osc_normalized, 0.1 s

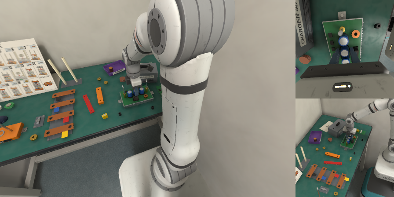R 466 30 54, 0 0 -100, -100 0 0, 32. Camera -4 124 554, 60 -22 -77, -34 -94 0

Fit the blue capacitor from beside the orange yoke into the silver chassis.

[-0.001, 0.000, -0.004, 0.000, 0.000, 0.000, 0.25]
